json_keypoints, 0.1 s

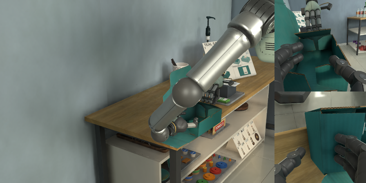R 419 -110 839, 0 52 -85, 2 85 52, 56, tips 0 -38 145, 23 36 146, 0 36 146, -23 34 146. L 404 109 836, -3 -100 -4, -98 4 -21, 48, tips 0 26 145, 23 -40 146, 0 -40 146, -23 -68 146. Base. Camera -364 1400 1473, 61 -73 -32, -77 -63 -4
{"right": {"points": [418.0, -172.4, 941.1, 417.9, -142.1, 819.0, 419.1, -77.7, 858.4], "thumb": [0.0, -37.7, 144.9], "index": [23.0, 35.7, 146.5], "middle": [0.0, 35.5, 146.3], "ring": [-23.0, 34.4, 146.3]}, "left": {"points": [407.9, 228.9, 840.4, 371.1, 110.3, 828.6, 437.9, 107.8, 843.2], "thumb": [0.0, 25.8, 144.6], "index": [23.0, -40.1, 146.2], "middle": [0.0, -40.3, 146.3], "ring": [-23.0, -67.7, 146.4]}, "base": [0.0, 0.0, 0.000]}

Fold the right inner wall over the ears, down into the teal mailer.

{"right": {"points": [419.2, -171.7, 940.2, 418.7, -141.3, 818.2, 419.9, -77.3, 857.2], "thumb": [0.0, -37.1, 144.9], "index": [23.0, 36.1, 146.7], "middle": [0.0, 35.4, 146.7], "ring": [-23.0, 38.4, 146.8]}, "left": {"points": [407.0, 230.0, 833.5, 373.4, 111.2, 821.8, 434.4, 109.1, 834.4], "thumb": [0.0, 18.3, 143.6], "index": [23.0, -39.6, 146.1], "middle": [0.0, -40.1, 146.2], "ring": [-23.0, -66.2, 146.9]}, "base": [0.0, 0.1, 0.000]}
